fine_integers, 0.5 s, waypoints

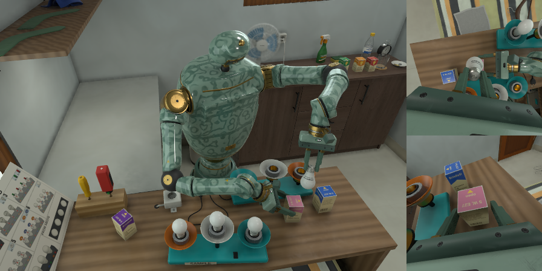R 566 7 74, 41 75 -53, 88 -48 0, 72. L 579 57 264, 26 -25 -93, -68 -73 1, 26. Base. Camera 1027 -581 949, -71 35 -61, 47 88 -3
56580,724,7436,-20473,-12146,-11393,7179,57938,5693,26394,27577,-10822,5029,2569,0,0,0

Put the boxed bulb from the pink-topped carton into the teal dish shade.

52980,-2129,20502,-17861,-12611,-11977,6879,52425,6122,31775,22007,-12869,9587,1974,-2,-16,-5
